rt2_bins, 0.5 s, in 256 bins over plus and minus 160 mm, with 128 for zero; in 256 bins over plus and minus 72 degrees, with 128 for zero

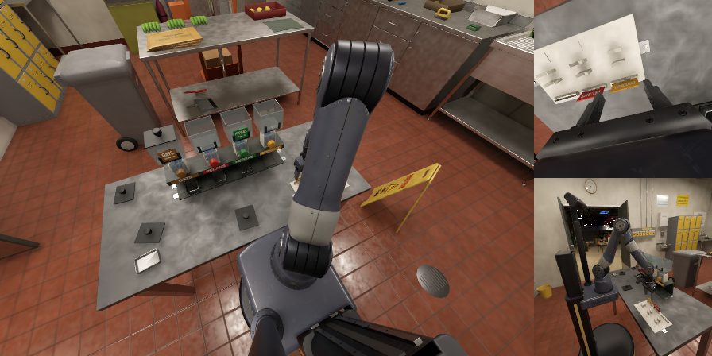R 366 -218 88, 4 0 -100, -1 100 0, 72. Base. Head -24 56. Camera 6 124 751, 51 -22 -83, -40 -92 0

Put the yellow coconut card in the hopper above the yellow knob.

0 128 129 112 128 128 128 95 128 128 128 128 128
